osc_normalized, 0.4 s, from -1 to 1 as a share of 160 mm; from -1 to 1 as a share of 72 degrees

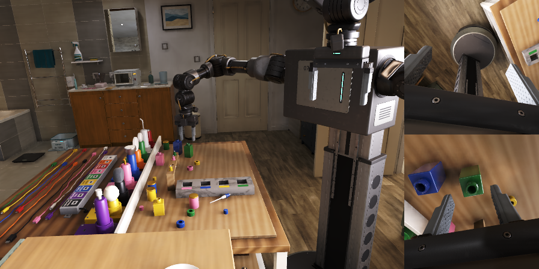R 356 -600 114, 1 0 -100, -62 78 0, 54. L 380 220 432, 0 0 -100, 23 -97 0, 110. Base. Camera 1038 647 580, -50 -81 -30, -84 54 -5

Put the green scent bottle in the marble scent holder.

[-0.007, -0.004, -0.140, -0.001, 0.010, -0.013, 0.01, 0.000, 0.000, 0.000, 0.000, 0.000, 0.000, -1.00, 0.000, 0.000, 0.000]
